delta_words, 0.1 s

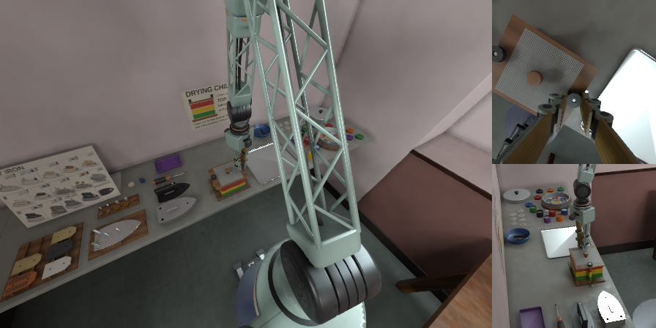R -28 700 610, 0 100 -1, 63 1 78, 27. Base. Head -28 49. Camera 838, 0 75 66, 100 0 0

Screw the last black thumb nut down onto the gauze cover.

R left 1 away 1 tipaway 1 cw 20 close 9 B500500500 E501499
